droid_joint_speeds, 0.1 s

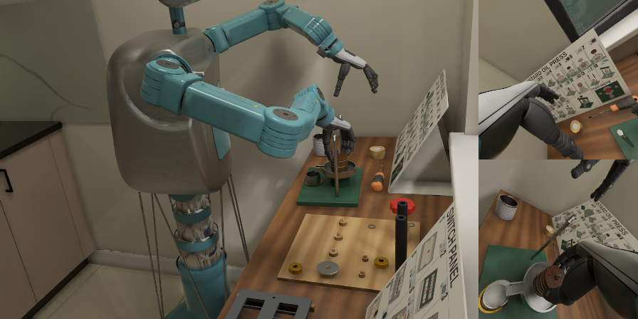R joints 73 23 -87 104 41 -63 50, 472 14 119, 0 0 -100, 80 60 0, 43, tips 15 17 124, 24 74 126, 7 75 125. L joints 111 40 -106 108 63 -71 80, 543 166 262, 0 0 -100, -100 -8 0, 96, tips 15 12 123, 24 -105 124, 6 -106 125. Torso joints 337. Base. Camera 380 -1303 680, -14 91 -39, 99 10 -12

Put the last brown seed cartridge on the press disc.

[0.00, 0.00, 0.00, 0.00, 0.00, 0.00, 0.00, 0.55, 0.000, 0.000, 0.000, 0.001, 0.021, 0.000, 0.000, 0.021, 0.000, 0.00, 0.00, 0.00, 0.00, 0.00, 0.00, 0.00, 0.00, 0.000, 0.000, 0.000, 0.000, 0.000, 0.000, 0.000, 0.000, 0.000, 0.000, 0.000, 0.000, 0.00]
